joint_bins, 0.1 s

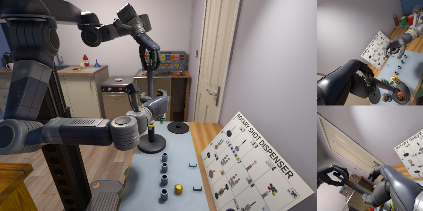R joints 81 37 -75 84 125 -76 5, 440 -176 356, -28 96 2, 96 28 -1, 44, tips 15 17 124, 24 77 126, 6 76 125, -10 40 66, -21 39 59. L joints 19 104 -80 109 73 -80 67, 421 -35 428, -1 1 -100, -90 44 1, 19, tips 15 -30 124, 24 -63 125, 6 -65 125, -10 -40 61, -21 -40 55. Torso joints 789. Base. Camera 485 -734 565, -3 91 -42, 100 4 0

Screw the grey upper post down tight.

128 128 128 128 128 128 128 118 128 128 128 128 128 128 128 128 128 128 128 128 128 128 128 136 117 134 123 143 139 78 11 128 128 128 128 128 128 128 128 128 128 128 127 128 128 127 128 128 128 128
